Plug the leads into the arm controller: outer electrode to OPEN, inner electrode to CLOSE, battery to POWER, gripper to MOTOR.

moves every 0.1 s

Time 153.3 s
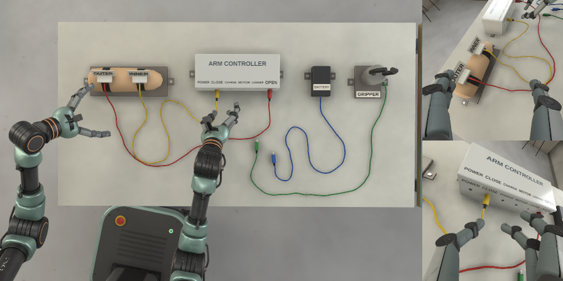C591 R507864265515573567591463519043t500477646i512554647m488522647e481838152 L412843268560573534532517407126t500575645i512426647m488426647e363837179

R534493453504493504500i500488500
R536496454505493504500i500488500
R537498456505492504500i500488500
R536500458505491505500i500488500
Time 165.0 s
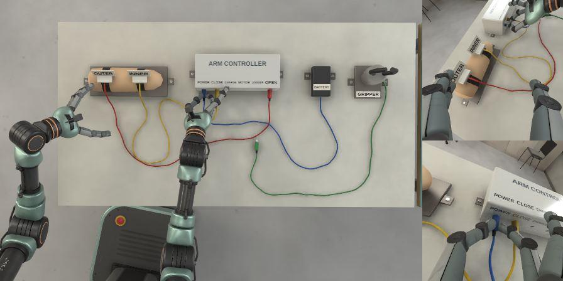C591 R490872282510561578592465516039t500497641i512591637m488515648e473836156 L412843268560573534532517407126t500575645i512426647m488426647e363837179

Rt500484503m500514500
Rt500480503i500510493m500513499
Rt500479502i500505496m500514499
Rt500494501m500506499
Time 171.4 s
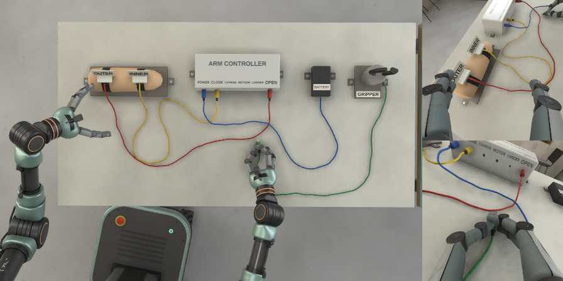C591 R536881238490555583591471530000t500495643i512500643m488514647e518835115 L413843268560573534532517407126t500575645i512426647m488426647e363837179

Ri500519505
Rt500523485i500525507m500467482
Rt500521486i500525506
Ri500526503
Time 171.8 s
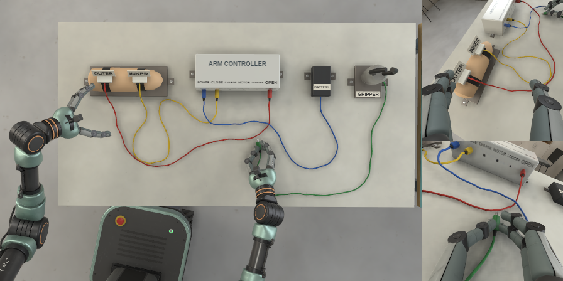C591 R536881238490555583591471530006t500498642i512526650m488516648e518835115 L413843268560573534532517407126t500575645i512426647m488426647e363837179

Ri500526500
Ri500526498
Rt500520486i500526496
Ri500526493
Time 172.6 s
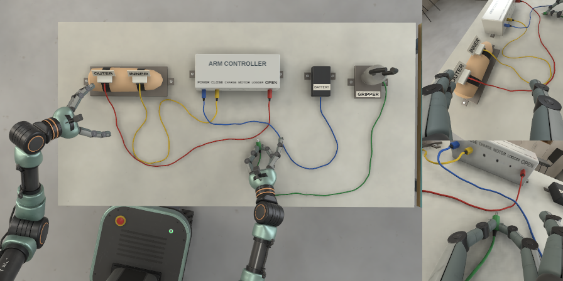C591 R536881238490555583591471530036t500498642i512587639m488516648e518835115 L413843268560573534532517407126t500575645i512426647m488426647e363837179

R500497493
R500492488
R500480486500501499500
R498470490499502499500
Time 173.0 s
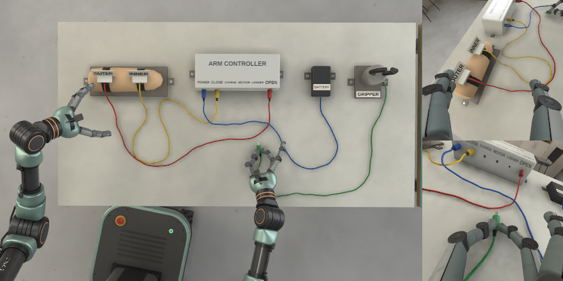C591 R536878235491555583591471529038t500498642i512590637m488516648e521833110 L413843268560573534532517407126t500575645i512426647m488426647e363837179

R495467508498504498500
R492471529497506497500
R488483546497507497500
R485494552497508496500
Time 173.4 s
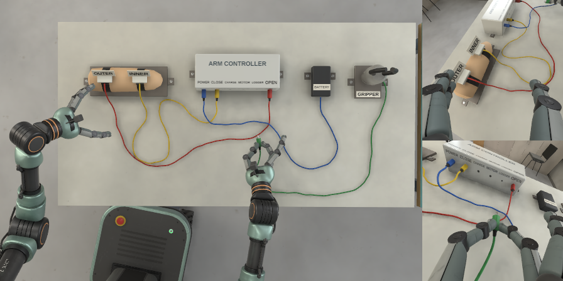C591 R534867244499559581592469523038t500498642i512590637m488516648e517836119 L413843268560573534532517407126t500575645i512426647m488426647e363837179

R482502550496508496500
R481505547496507496500
R481506542497505497500
R482507535499504498500
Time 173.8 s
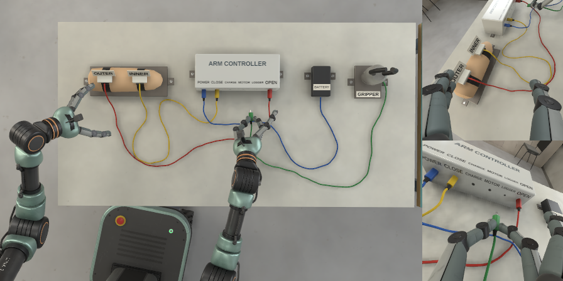C591 R527870264509563577592466516038t500498642i512590637m488516648e501838142 L413843268560573534532517407126t500575645i512426647m488426647e363837179

R485506529
R489504523
R495502516
R498500509
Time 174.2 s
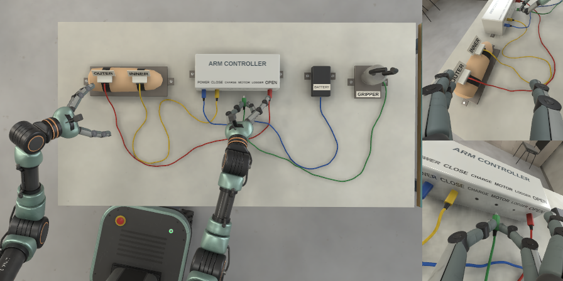C591 R522872275512562577592465515038t500498642i512590637m488516648e495836153 L413843268560573534532517407126t500575645i512426647m488426647e363837179

R500499504
R500499502
hold
hold
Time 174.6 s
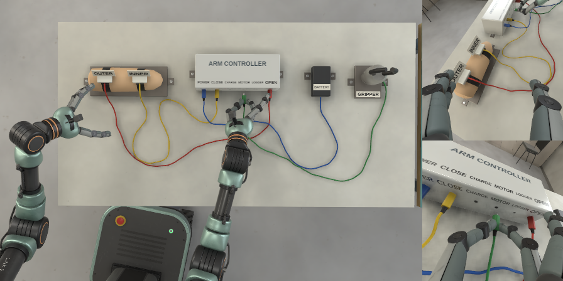C591 R522872277512562577592465515038t500498642i512590637m488516648e495835154 L413843268560573534532517407126t500575645i512426647m488426647e363837179

hold
R499498500
R498498502499501500500
R498497504
R498498505
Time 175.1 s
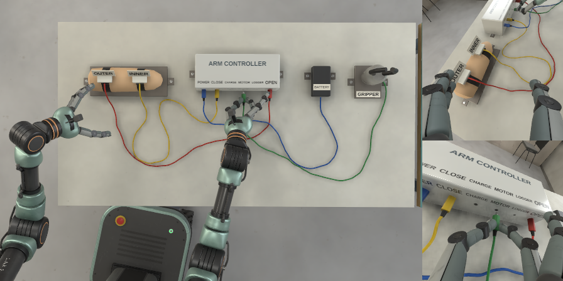C591 R522872278512563577593465514038t500498642i512590637m488516648e494834156 L413843268560573534532517407126t500575645i512426647m488426647e363837179

R499499504
R500499504
R500498504
R500498505
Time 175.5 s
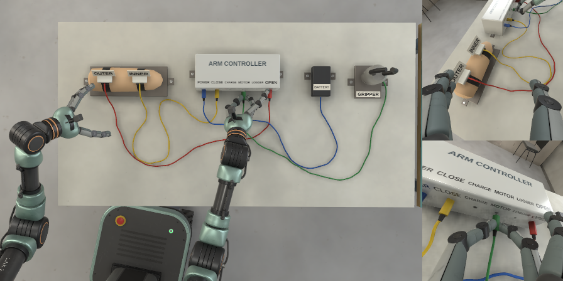C591 R522872280512563576593465514038t500498642i512590637m488516648e494833158 L413843268560573534532517407126t500575645i512426647m488426647e363837179

R499497506
R500498506
R500498507
R500497509
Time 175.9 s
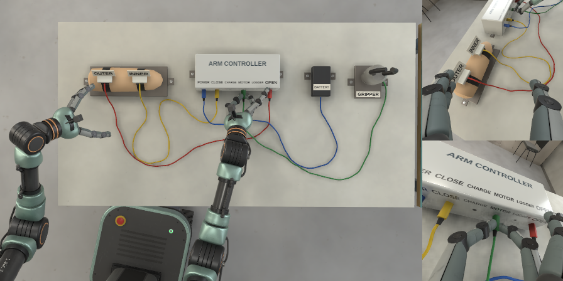C591 R522872281512564576593465514038t500498642i512590637m488516648e494831160 L413843268560573534532517407126t500575645i512426647m488426647e363837179

R500497509
R500497509
R500496511
R500500500500500500500
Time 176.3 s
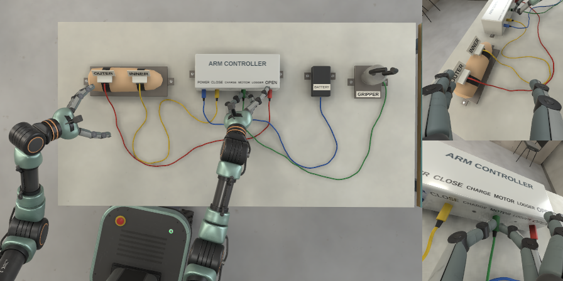C591 R522872282513564576593465514038t500498641i512590637m488516648e494830162 L413843267560573534532517407126t500575645i512426647m488426647e363837179

R500499500501500500500
hold
hold
hold
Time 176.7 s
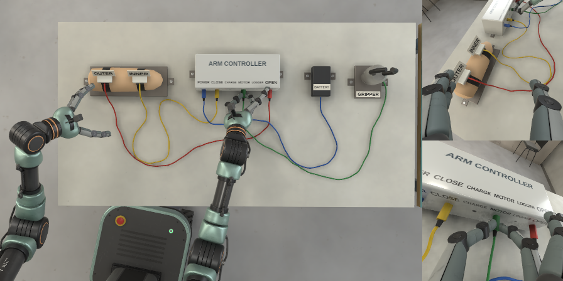C591 R522872282513564576593465514038t500498641i512590637m488516648e494831160 L413843268560573534532517407126t500575645i512426647m488426647e363837179

hold
R500498499501500500500
R500498496
hold
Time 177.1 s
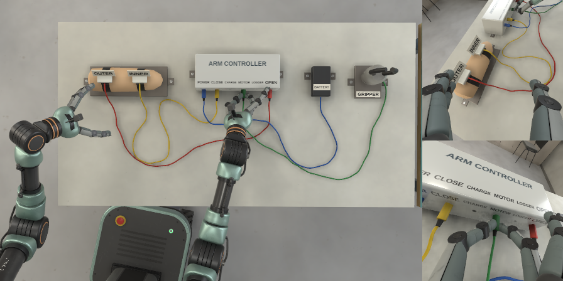C591 R522872282513563576593465514038t500498642i512590637m488516648e494832160 L413843268560573534532517407126t500575645i512426647m488426647e363837179

hold
hold
Rt500484504i500510494m500509500
Rt500476505m500514500
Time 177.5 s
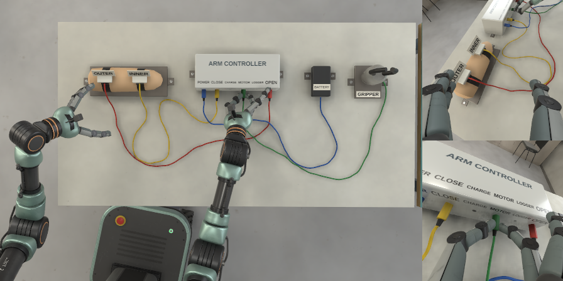C591 R522872281513563576593465514047t500493643i512596634m488518648e494832159 L413843268560573534532517407126t500575645i512426647m488426647e363837179

Rt500475505i500510493m500514499
Rt500487502i500505495
Rt500504500i500503497m500500499
Rt500510499m500496499
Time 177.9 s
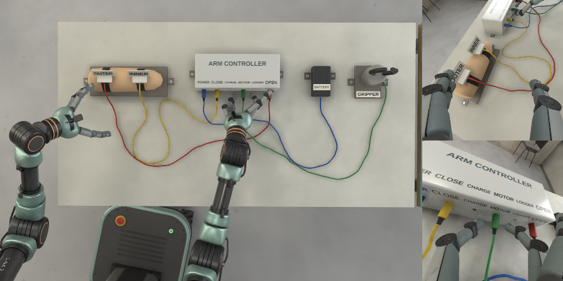C591 R522872281513563576593465514070t500478646i512603629m488528647e494832159 L413843268560573534532517407126t500575645i512426647m488426647e363837179

Rt500509499
Rt500505500m500497500
Rt500503500
hold
hold
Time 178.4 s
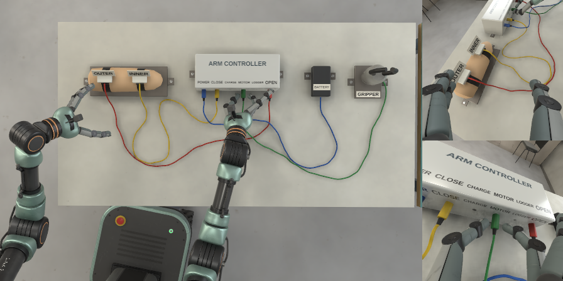C591 R522872281513563576593465514061t500486646i512603628m488524647e494832159 L413843268560573534532517407126t500575645i512426647m488426647e363837179

hold
R499492493t500475500i500446520m500514500
R499485486i500438519
R500476477t500480499i500446511
R500469469
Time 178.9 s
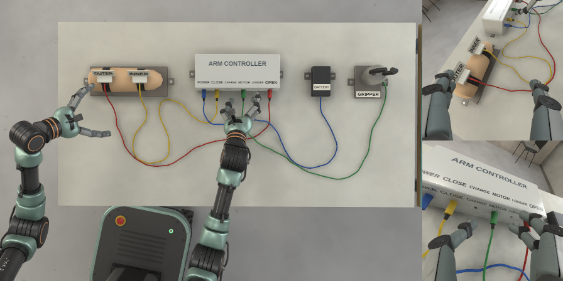C591 R522866276513563576593465514062t500463646i512548647m488536647e495835154 L413843268560573534532517407126t500575645i512426647m488426647e363837179

R500465462
R500465459
R499465459
R499467461
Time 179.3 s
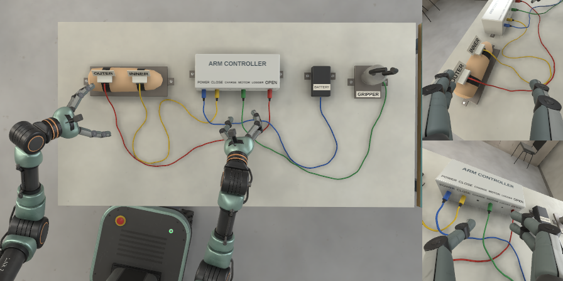C591 R522852260513563576593465514061t500461645i512539647m488538647e499839141 L413843268560573534532517407126t500575645i512426647m488426647e363837179

R500473466
R500478472
R500484480
R499489486
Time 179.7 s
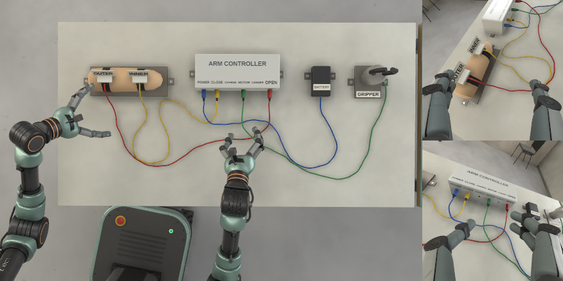C591 R522843249513563576593465514061t500461645i512539647m488538647e506840132 L413843268560573534532517407126t500575645i512426647m488426647e363837179

R499494492
hold
hold
hold
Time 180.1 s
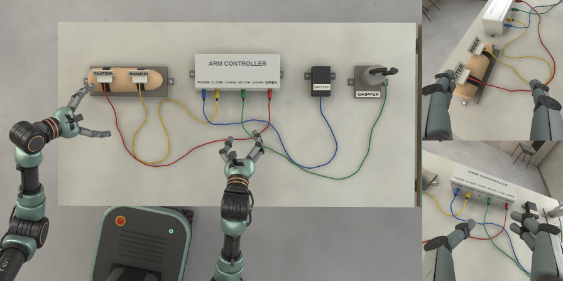C591 R521842247513563576593465514061t500461645i512539647m488538647e507839131 L413843268560573534532517407126t500575645i512426647m488426647e363837179

hold
hold
hold
hold
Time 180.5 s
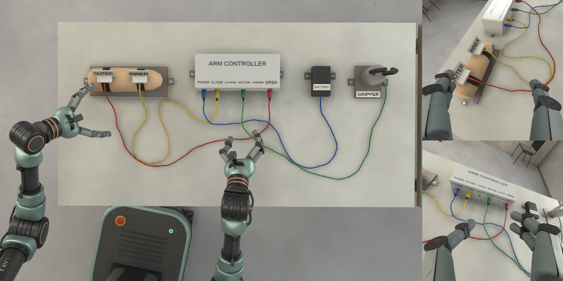C591 R521842247513563576593465514061t500461645i512539647m488538647e507839131 L413843268560573534532517407126t500575645i512426647m488426647e363837179

hold
hold
hold
hold
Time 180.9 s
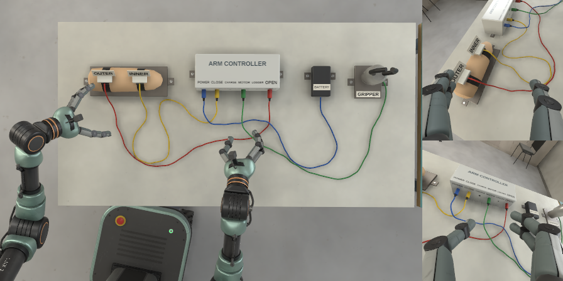C591 R521842247513563576593465514061t500461645i512539647m488538647e507839131 L413843268560573534532517407126t500575645i512426647m488426647e363837179

done
